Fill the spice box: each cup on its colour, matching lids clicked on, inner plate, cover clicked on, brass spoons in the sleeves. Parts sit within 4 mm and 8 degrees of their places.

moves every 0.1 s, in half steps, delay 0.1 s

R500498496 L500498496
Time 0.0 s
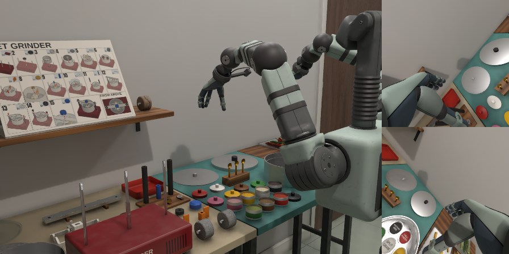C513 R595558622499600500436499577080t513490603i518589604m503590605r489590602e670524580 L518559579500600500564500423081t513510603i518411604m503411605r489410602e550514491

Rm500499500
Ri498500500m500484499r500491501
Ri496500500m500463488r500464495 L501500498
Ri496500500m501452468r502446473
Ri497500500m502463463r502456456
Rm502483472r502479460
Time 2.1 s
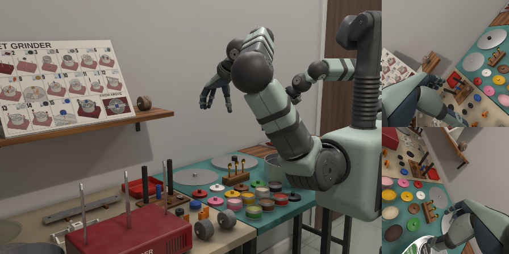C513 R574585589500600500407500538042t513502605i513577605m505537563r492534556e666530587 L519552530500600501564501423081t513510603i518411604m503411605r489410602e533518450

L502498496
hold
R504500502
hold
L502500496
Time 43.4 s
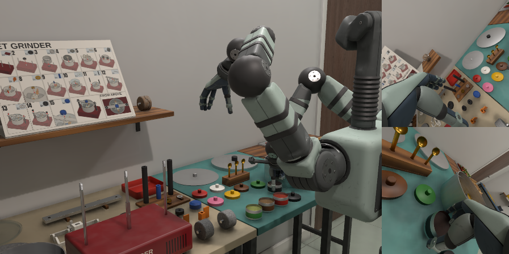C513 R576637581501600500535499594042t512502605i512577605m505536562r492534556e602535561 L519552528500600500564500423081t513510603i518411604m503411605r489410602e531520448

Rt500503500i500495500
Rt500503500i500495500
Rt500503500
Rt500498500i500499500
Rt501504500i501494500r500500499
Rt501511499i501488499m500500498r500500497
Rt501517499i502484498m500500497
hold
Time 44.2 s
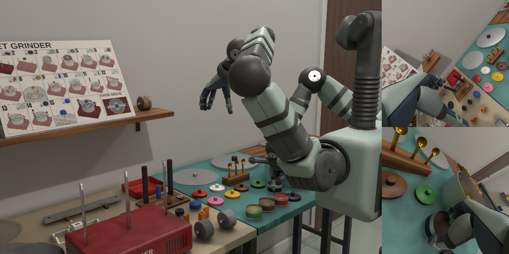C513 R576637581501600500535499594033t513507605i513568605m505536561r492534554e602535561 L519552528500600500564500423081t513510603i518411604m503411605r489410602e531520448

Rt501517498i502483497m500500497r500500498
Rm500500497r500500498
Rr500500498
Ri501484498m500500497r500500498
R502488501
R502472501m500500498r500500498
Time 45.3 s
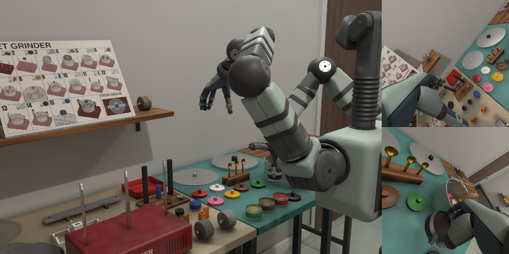C513 R576621581501600501535499594032t513508604i513568605m505537553r492534548e610526558 L519552528500600500564500423081t513510603i518411604m503411605r489410602e531520448

R515428568500516500500r500501499
R518452585500520500500
R519474594500522500500e503504517
R521492599500522500500e491514520
R522506598500524500500
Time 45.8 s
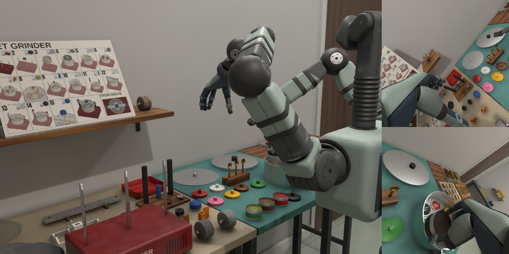C513 R579605599501600500547500588032t513508604i513568605m505537553r492536547e618520560 L519552528500600500564500423081t513510603i518411604m503411605r489410602e531520448

R521516589502520501500
R518528572502514501500
R513532550
R507528523
R504518506
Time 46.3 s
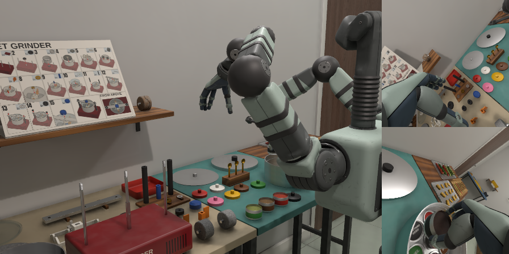C513 R583610620501600500559500581032t513508604i513568605m505537553r492536547e615527568 L519552528500600500564500423081t513510603i518411604m503411605r489410602e531520448

R503508499
R503502499
hold
hold
hold
hold
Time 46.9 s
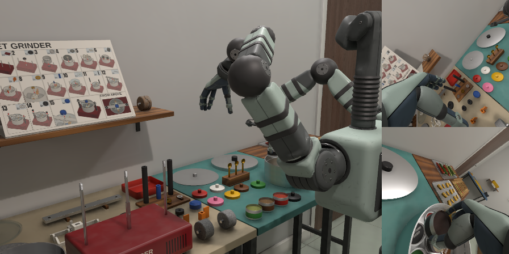C513 R584613621500600500559500581032t513508604i513568605m505537553r492536547e614529570 L519552528500600500564500423081t513510603i518411604m503411605r489410602e531520448

hold
R502516495
R501534492
R501556492
R502566496
R503566499
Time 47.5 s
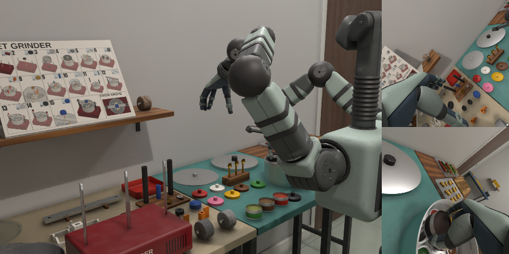C513 R583621620500600500559500581032t513508604i513568605m505537553r492536547e613531571 L519552528500600500564500423081t513510603i518411604m503411605r489410602e531520448

R503552499
R503538499
R503526499
R503520499
R501518498
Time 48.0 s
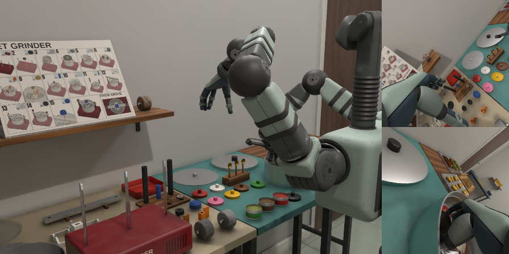C513 R583633620500600500559499581032t513508604i513568605m505537553r492536547e609539575 L519552528500600500564500423081t513510603i518411604m503411605r489410602e531520448

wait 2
R501500498
hold
Rt502512499i501487498
Rt501504500i500496500
Rt500499500i500501500
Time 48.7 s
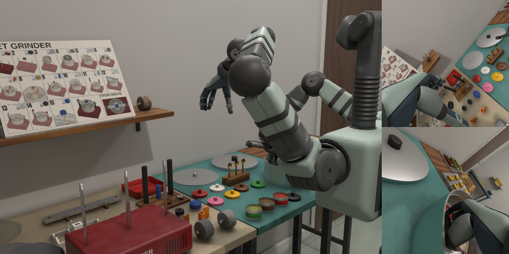C513 R584635620500600500559500581032t512508604i513569605m505537553r492536547e608540576 L519552528500600500564500423081t513510603i518411604m503411605r489410602e531520448

hold
Rt500499500
Rt500499500i501500500
Rt500497500i500502500
Rt500496500i500504500m500499503r500499502
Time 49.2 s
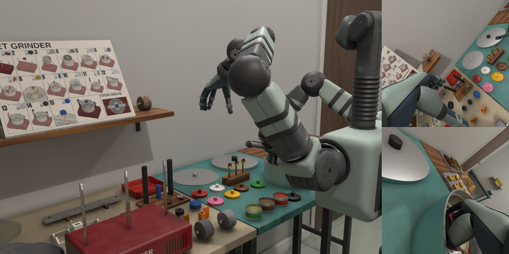C513 R583635620500600500559500581035t512507604i513571605m505537553r492536547e608540576 L519552528500600500564500423081t513510603i518411604m503411605r489410602e531520448

Ri500504500m500500505r500499504
Ri500502500m500500505r500500506
Rt501500500m500500505r500499505
Rm500500504r500499504
R503494499m500500504r500499503
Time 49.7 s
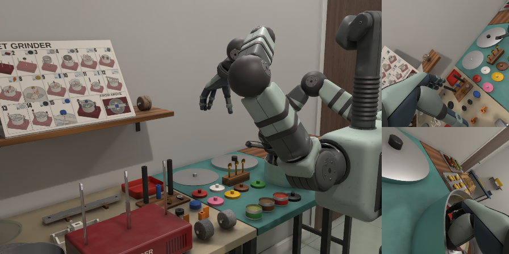C513 R583635620500600500559500581040t512503604i513575605m505537559r492535552e608540576 L519552528500600500564500423081t513510603i518411604m503411605r489410602e531520448

R503476499m500500502
R501450498
R499420488
R497402479t500498500i500502500
R493414466500490500500
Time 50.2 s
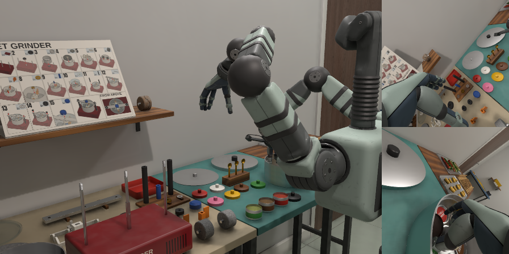C513 R583625619500600500559500581040t513504604i513575605m505537562r492534555e611534573 L519552528500600500564500423081t513510603i518411604m503411605r489410602e531520448

R489434457500480500500
R489458457500470500500
R490472460500462500500
R489482457498458499500
R488486453500460500500
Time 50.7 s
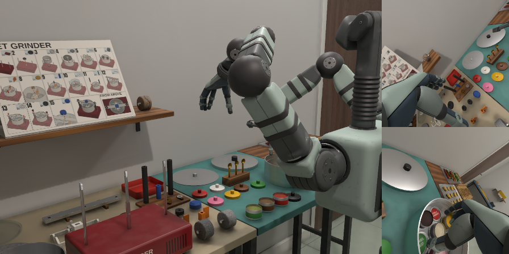C513 R580610609500600501542499591042t513502604i513577605m505537562r492534555e618523564 L519552528500600500564500423081t513510603i518411604m503411605r489410602e531520448

R486490448499460502500
R485494445499460502500
R486496443500460500500
R484498442500460500500
R483498440500460500500
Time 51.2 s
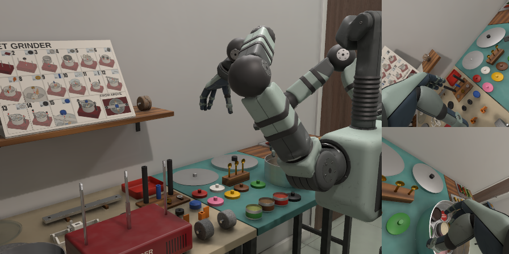C513 R576608596500600501507499600042t513502604i513577605m505537562r492534555e624517558 L519552528500600500564500423081t513510603i518411604m503411605r489410602e531520448

R485500441497460501500
R485500441497460501500e517492497
R485500441499460502500e514494498
R483498442500460500500
R483498442500460500500
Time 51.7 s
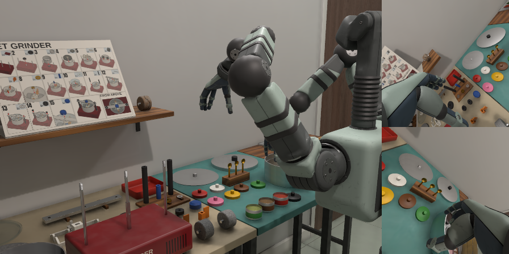C513 R571608580500600501470499596042t513502604i513577605m505537562r492534555e628514555 L519552528500600500564500423081t513510603i518411604m503411605r489410602e531520448

R485498441500458500500e509498504
R485500441500458500500e507504523
R485500441499460502500e504506524
R485500445497460501500
R485500445500460500500
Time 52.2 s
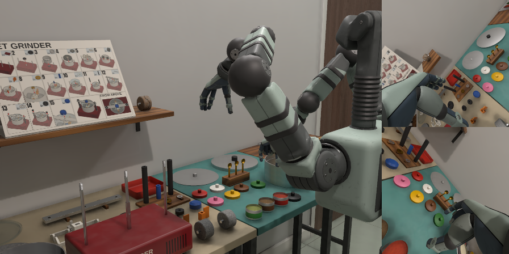C513 R567608565500600501438499578042t513502604i513577605m505537562r492534555e630513557 L519552528500600500564500423081t513510603i518411604m503411605r489410602e531520448

R486504448500460500500
R487508450499460502500
R490510458497460501500
R491514461500460500500
R491520463500464500500
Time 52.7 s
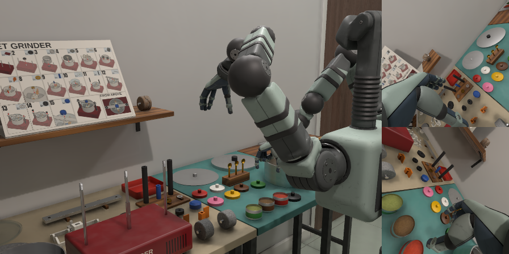C513 R563610552500600500414500551042t513502604i513577605m505537562r492534555e630514560 L519552528500600500564500423081t513510603i518411604m503411605r489410602e531520448

R490538458500476500500
R490554458
R495552473
R497538488
R503518499
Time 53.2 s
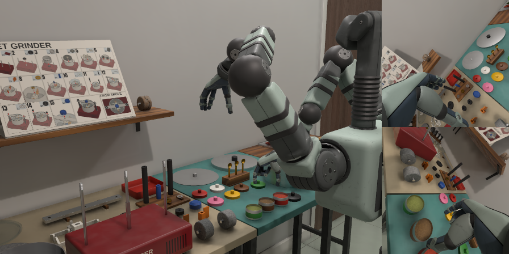C513 R560620543500600501406500535042t513502604i513577605m505537562r492534555e620519558 L519552528500600500564500423081t513510603i518411604m503411605r489410602e531520448

R504506500
hold
hold
hold
hold
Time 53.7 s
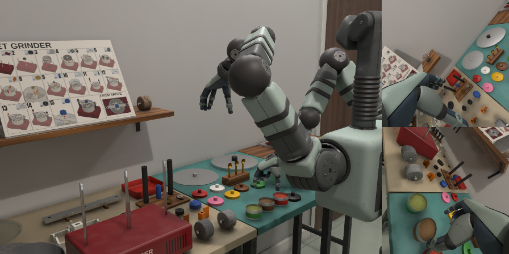C513 R560623542500600500407500535042t513502604i513577605m505537562r492534555e618520558 L519552528500600500564500423081t513510603i518411604m503411605r489410602e531520448

hold
hold
R504516500
R504536500
R504554500
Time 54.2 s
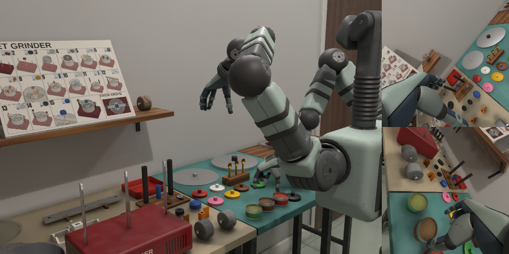C513 R560625542500600501407500535042t513502604i513577605m505537562r492534555e617520558 L519552528500600500564500423081t513510603i518411604m503411605r489410602e531520448

R503556499
R503546499
R503532499
R504516500
hold
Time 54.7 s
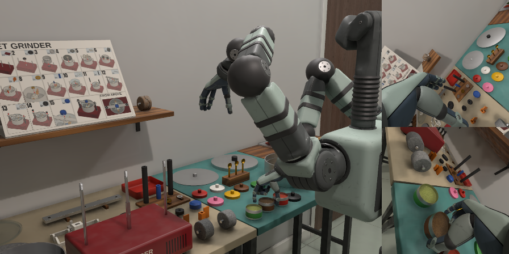C513 R560636542500600501407500535042t513502604i513577605m505537562r492534555e607528558 L519552528500600500564500423081t513510603i518411604m503411605r489410602e531520448

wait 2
Rt500504500i500497500
Rt500505500i500495500
Rt500505500
Rt500504500i500495500
Rt500504500i500495500
hold
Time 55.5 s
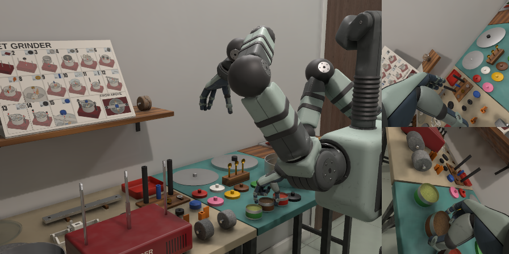C513 R560636542500600500406500535035t513507604i513572605m505537562r492534555e606528558 L519552528500600500564500423081t513510603i518411604m503411605r489410602e531520448

hold
Rt500508500i500491500m500500498r500500498
Rt501514499i501485499m500500497
Rt501515499i501485499r500500497
Rt501517498i501484498m500500497
Rt501518498r500500498
Rm500500497r500500498
Rt501517498i502484498r500500498
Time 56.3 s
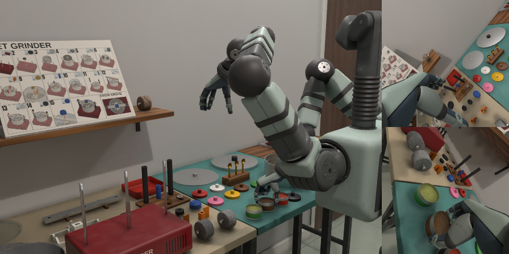C513 R560636542500600501407500535031t513509605i512569606m505537557r492534551e606528558 L519552528500600500564500423081t513510603i518411604m503411605r489410602e531520448

hold
R503486499m500500498r500500498
R503466499
R504436502
R505406504m500501498r500501498e579450514
R511392514499496502500
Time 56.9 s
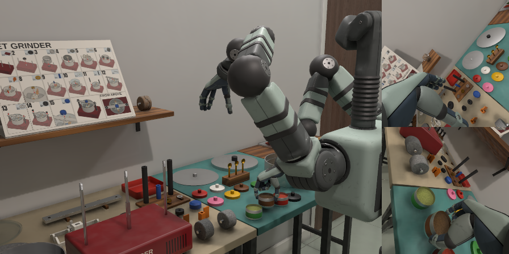C513 R560630543500600501407500536031t513509605i513569606m505537555r492534549e612524558 L519552528500600500564500423081t513510603i518411604m503411605r489410602e531520448

R523398528500488500500
R537422545500476500500
R548456564500466500500r500501500
R556484576498462499500
R560496580498460499500
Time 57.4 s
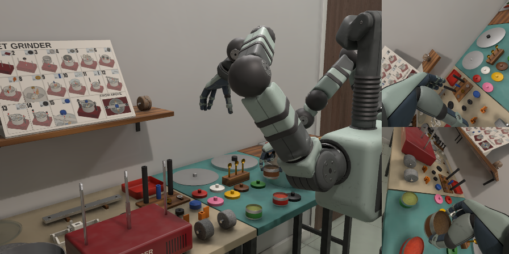C513 R567608551499600501402499521032t513509605i513569606m505538553r492535547e641517571 L519552528500600500564500423081t513510603i518411604m503411605r489410602e531520448

R563498579500460500500
R564498577502458501500
R566498578502458501500
R566500576502458501500
R566500576500460500500e578562516
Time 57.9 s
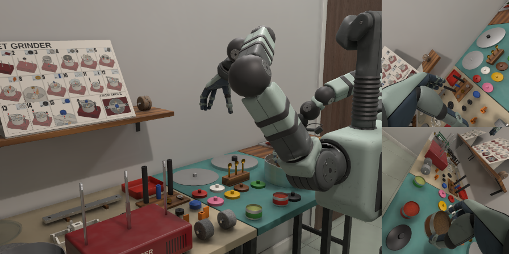C513 R583608573500600500401500485032t513509604i513569606m505538553r492536547e672534589 L519552528500600500564500423081t513510603i518411604m503411605r489410602e531520448

R566498576500460500500
R569498575500458500500
R572498574502458501500
R571500572503460499500
R572500570503460499500
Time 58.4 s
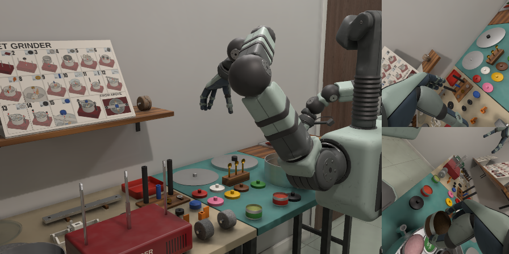C513 R601608593499600499413499451032t513509605i513569606m505538553r492536547e687546590 L519552528500600500564500423081t513510603i518411604m503411605r489410602e531520448

R564502562503462499500
R550508549500468500500
R533516533501478498500
R522522519
R512518508
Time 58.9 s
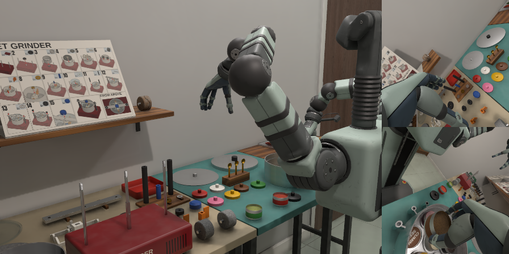C513 R615610608499600499431498428032t513509605i513569606m505538553r492536547e685543590 L519552528500600500564500423081t513510603i518411604m503411605r489410602e531520448

R505510502
hold
R499498497
hold
hold
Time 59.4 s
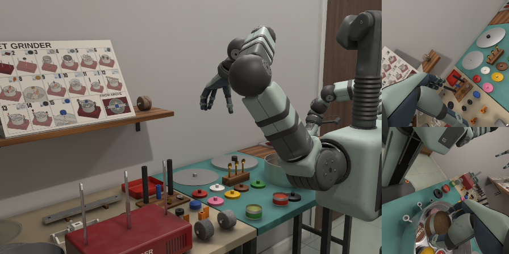C513 R617613609500600499431499427032t513509604i513569606m505538553r492536547e684543590 L520552528500600500564500423081t513510603i518411604m503411605r489410602e531520448

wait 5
R500498496
hold
hold
R499498497
hold
hold
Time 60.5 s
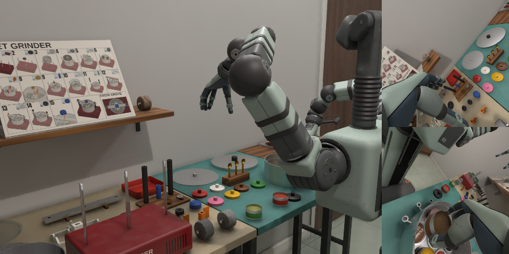C513 R616613609500600500431499427032t513509604i513569606m505538553r492536547e684543590 L520552528500600500564500423081t513510603i518411604m503411605r489410602e531520448

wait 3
R500516500
R498534499
R498556499
R500566500
R501564498e493532521
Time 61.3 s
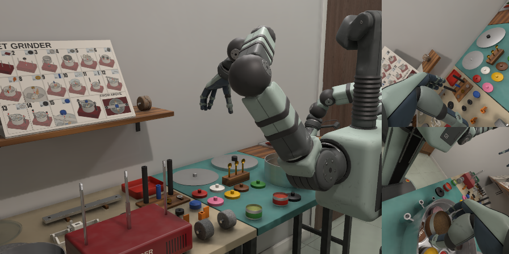C513 R616619609500600500431499427032t513509604i513569606m505538553r492536547e683545592 L519552528500600500564500423081t513510603i518411604m503411605r489410602e531520448

R502552496
R502538496
R502526496
R499518497
R501516498
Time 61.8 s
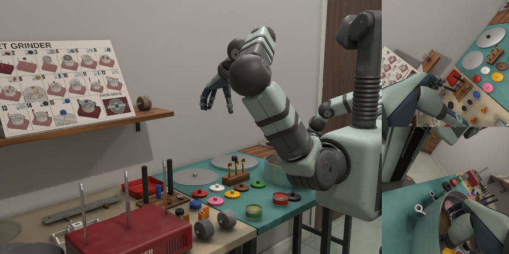C513 R616632609500600499432499427032t513509604i513569606m505538553r492536547e682551596 L520552528500600500564500423081t513510603i518411604m503411605r489410602e531520448

R501510498
hold
Rt503517498
hold
Rt502513499i500487499
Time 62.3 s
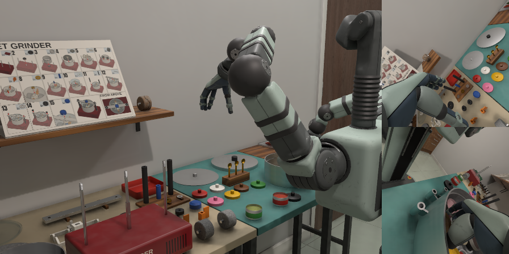C513 R616635609500600500431499427032t512509604i513569606m505538553r492536547e681552596 L519552528500600500564500423081t513510603i518411604m503411605r489410602e531520448

Rt500504500i500496500
Rt499500500i501500500
Rt500499500i501501500
hold
Rt501499500i500501500
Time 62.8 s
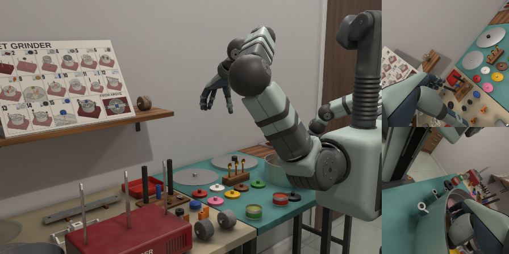C513 R616635609500600499431499427035t511507604i513571606m505538553r492536547e681552596 L519552528500600500564500423081t513510603i518411604m503411605r489410602e531520448

Rt501497500i500502500
Rt500495500i500504500
Rt500496500i500503500
Rt500498500m500499504r500499504
Rm500498506
Rm500499506r500499505
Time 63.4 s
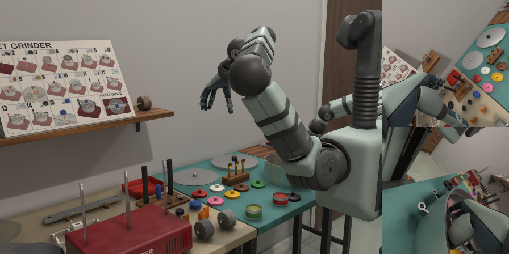C513 R616635609500600499431499427041t512503605i513575606m505538554r492535548e681552596 L520552528500600500564500423081t513510603i518411604m503411605r489410602e531520448

R499494497m500500505r500499505
R499476497m500500504
R496454494
R487430481
R474416464502498501500t501499500i500502500
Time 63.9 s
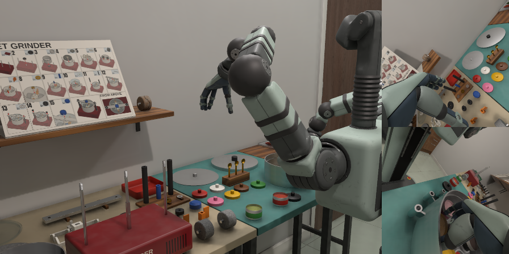C513 R616630609500600500431499427040t512503604i513575606m505536562r492534555e682550595 L520552528500600500564500423081t513510603i518411604m503411605r489410602e531520448

R460424442504496506500
R449444424504494511500t500499500
R442468414503494512500t500499500
R439486413505494513500e490504507
R436494409505494513500e478502510
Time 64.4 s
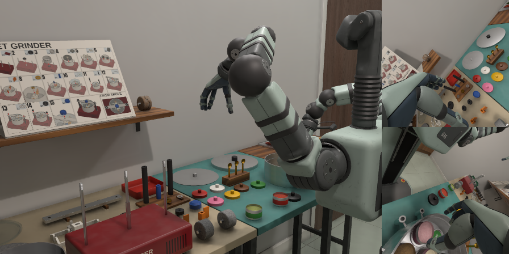C513 R605614594494600502434498425042t513502604i513577606m505536562r492534555e684546591 L520552528500600500564500423081t513510603i518411604m503411605r489410602e531520448

R438498410503494512500
R438498408504494511500
R437500407506494511500
R438504410505494513500
R440512414504494515500
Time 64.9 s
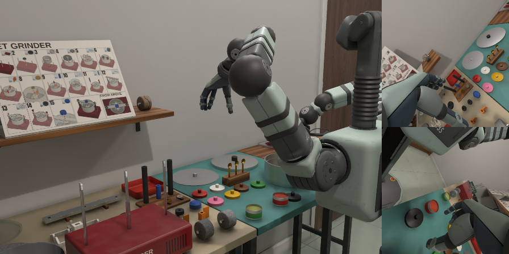C513 R588614571484598507439495421042t513501604i513577606m505536562r492534555e674542594 L519552528500600500564500423081t513510603i518411604m503411605r489410602e531520448

R449524424503494512500
R460532442
R476532465
R490528484501500503500
R501516494
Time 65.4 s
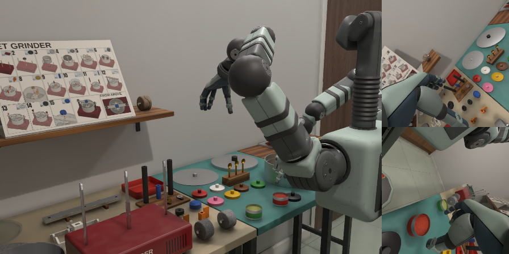C513 R575620554476597508442493419042t513501604i513577606m505536562r492534555e655540595 L519552528500600500564500423081t513510603i518411604m503411605r489410602e531520448

hold
R503500499
hold
hold
hold
R502500501
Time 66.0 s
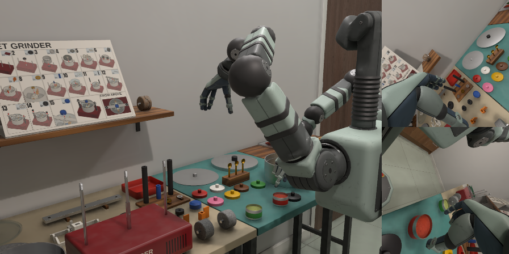C513 R575622553475597508443492419042t513501604i513577606m505536562r492534555e654541596 L519552528500600500564500423081t513510603i518411604m503411605r489410602e531520448

hold
R502500501
R502498501
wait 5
R502518496e491516511
R502538496
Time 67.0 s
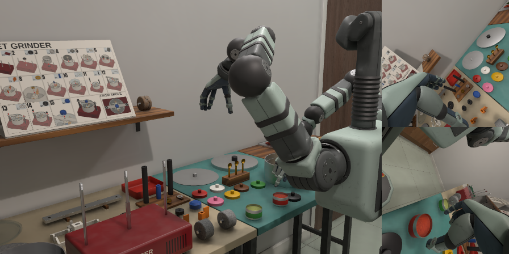C513 R575623554475596508443492419042t513501604i513577606m505536562r492534555e654541596 L519552528500600500564500423081t513510603i518411604m503411605r489410602e531520448

R500554496
R500556496
R502546496
R503530497
R503516499
